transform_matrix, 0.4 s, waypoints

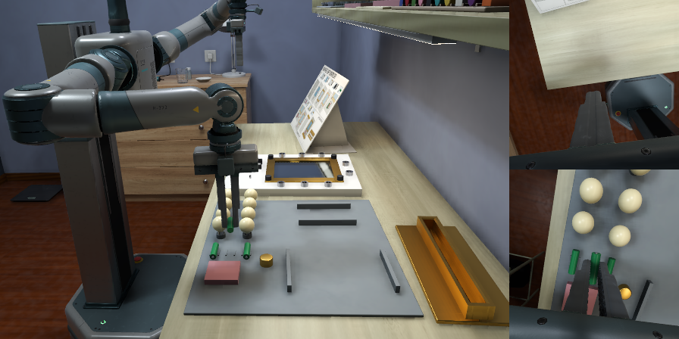R 449 -587 78, 1 0 -100, 100 9 1, 13. L 402 338 302, 0 0 -100, 0 -100 0, 0. Base. Camera 557 -1406 512, -6 93 -36, 100 5 -3
right matrix: -0.093 0.996 0.007 0.449 0.996 0.093 -0.003 -0.587 -0.003 0.007 -1.000 0.078; gripper: 0.013
left matrix: 1.000 0.003 0.003 0.402 0.003 -1.000 -0.002 0.338 0.003 0.002 -1.000 0.302; gripper: 0.000
base: 0.000 0.000 0.000

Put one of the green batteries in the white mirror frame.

right matrix: -0.713 0.701 -0.003 0.459 0.701 0.713 0.000 -0.477 0.003 -0.002 -1.000 0.091; gripper: 0.000
left matrix: 1.000 0.003 0.003 0.403 0.003 -1.000 -0.003 0.339 0.003 0.003 -1.000 0.301
base: 0.000 -0.001 0.000
